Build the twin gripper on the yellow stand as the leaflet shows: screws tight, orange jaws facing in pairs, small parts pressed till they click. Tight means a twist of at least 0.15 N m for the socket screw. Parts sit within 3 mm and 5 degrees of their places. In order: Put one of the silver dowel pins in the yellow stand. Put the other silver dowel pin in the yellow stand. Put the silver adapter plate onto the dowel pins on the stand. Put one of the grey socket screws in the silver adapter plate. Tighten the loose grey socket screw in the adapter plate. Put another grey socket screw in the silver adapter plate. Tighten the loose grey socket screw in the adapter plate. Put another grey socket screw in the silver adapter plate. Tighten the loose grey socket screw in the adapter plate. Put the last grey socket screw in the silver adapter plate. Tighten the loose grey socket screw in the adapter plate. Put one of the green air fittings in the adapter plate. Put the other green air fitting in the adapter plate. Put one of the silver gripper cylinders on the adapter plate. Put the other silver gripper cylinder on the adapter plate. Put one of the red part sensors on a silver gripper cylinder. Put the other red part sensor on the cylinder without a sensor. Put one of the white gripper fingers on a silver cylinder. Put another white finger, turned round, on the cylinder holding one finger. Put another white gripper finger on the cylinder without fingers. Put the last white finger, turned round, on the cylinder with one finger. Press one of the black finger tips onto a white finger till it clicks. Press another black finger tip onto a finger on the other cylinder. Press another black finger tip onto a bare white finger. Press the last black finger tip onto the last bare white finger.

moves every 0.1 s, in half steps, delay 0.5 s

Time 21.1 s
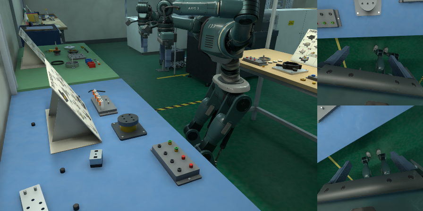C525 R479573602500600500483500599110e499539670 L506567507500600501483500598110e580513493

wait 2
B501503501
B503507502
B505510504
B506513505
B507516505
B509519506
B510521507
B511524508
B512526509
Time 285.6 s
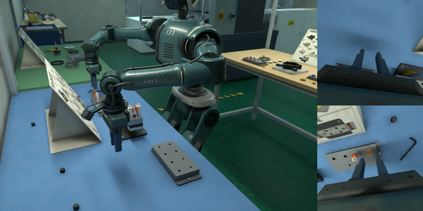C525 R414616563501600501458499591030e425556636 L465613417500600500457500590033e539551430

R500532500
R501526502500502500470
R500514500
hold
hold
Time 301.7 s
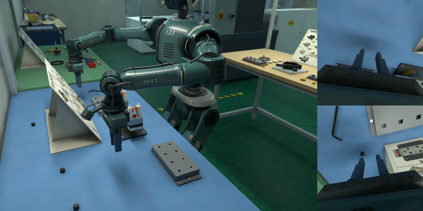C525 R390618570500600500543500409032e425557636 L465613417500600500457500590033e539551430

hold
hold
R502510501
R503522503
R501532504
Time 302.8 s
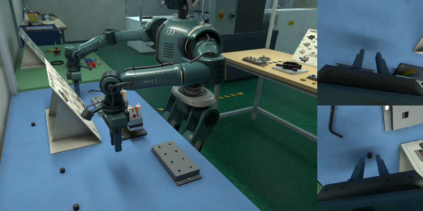C525 R386631575500600500542500409032e426562637 L465613417500600500457500590033e539551430

hold
R500500500
hold
R500494500
R500484500
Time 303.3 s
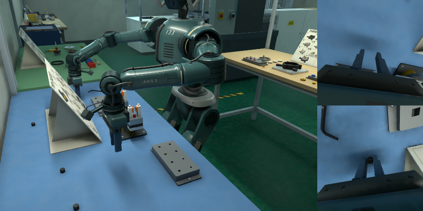C525 R386637576500600500543500409016e426565637 L465613417500600500457500590033e539551430

R507472494
R514462485
R533452465
R550446445e490474482
R563450433
R570452427
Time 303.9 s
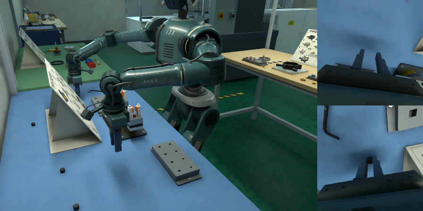C525 R386635576500600500542500409015e426564637 L465613417500600500457500590033e539551430

R573454424
R573454422
R573454422
R573454424
R573454424
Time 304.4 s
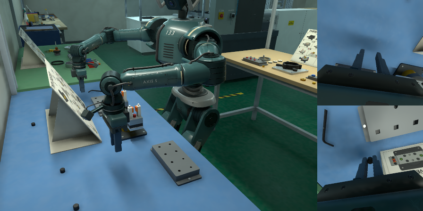C525 R399621562500600500542500409015e424559634 L465613417500600500457500590033e539551430

R573454424
R573454422
R571456422
R573454422
R573454424
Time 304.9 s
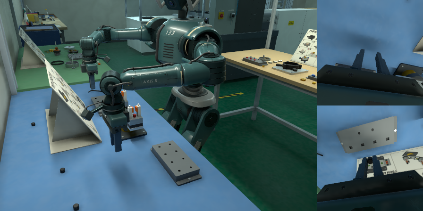C525 R417610543500600500542500409015e421555618 L465613417500600500457500590033e539551430

R570460427
R565468431
R552488443
R536506460500500500500
R519522480
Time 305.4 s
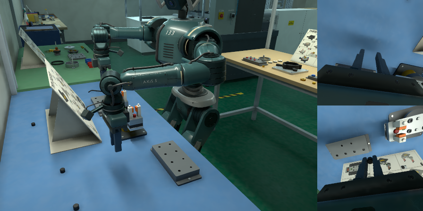C525 R438596520500600500542500409015e423549595 L465613417500600500457500590033e539551430

R507528494
R502518499
R500506500
hold
hold
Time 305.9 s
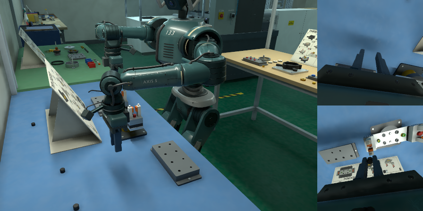C525 R453592504500600500542500409015e430545576 L465613417500600500457500590033e539551430

R500506500
R501512502
R501518502
R500520500
R499520498
R498524501
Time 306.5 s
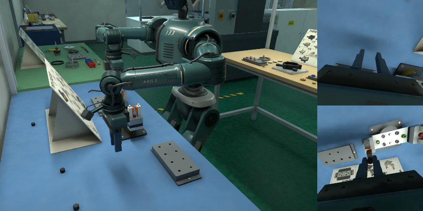C525 R453595504500600500542500409015e430547575 L465613417500600500457500590033e539551430

R498522501
R498512501
R500502500
R500492500
R500490500
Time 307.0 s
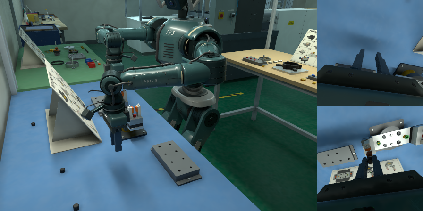C525 R453598504500600500542500409015e430548575 L465612417500600500457500590033e539551430

hold
hold
hold
R499504498
R500510500500500500515
R500508500500500500508
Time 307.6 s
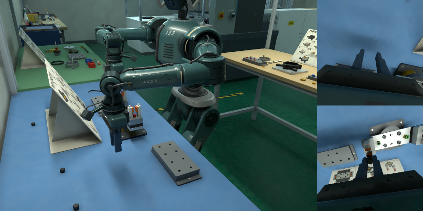C525 R453598504500600500542500409015e430548575 L465613417500600500457500590033e539551430

hold
hold
hold
hold
L499500498
R500494500 L492502486496496507500
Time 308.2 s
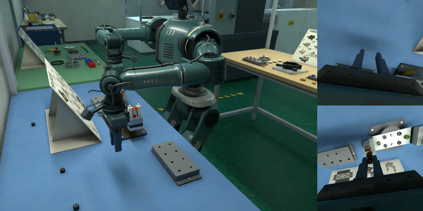C525 R453599504500600500542500409015e430549575 L465612417500600500457500590033e539551430

R500486500 L483506470492492515500
R500480500 L469508447487486525500
R499476502 L456510423481482535500
R494470514 L449512405475478541500
R489470533 L443512392468474545500
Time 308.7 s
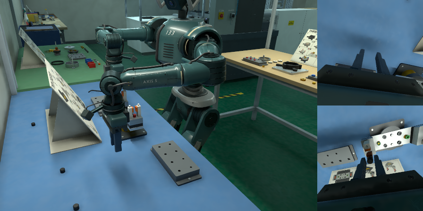C525 R453600504500600500542500409023e430549575 L465613417500600500457500590033e539551430

R479484561 L443512394465474544500e490514501
R470498588 L447516401466476539500e480516504
R464510605 L458524423472482531500e476520505
R462518611 L471532444478488523500
R463522613 L485534469487492512500
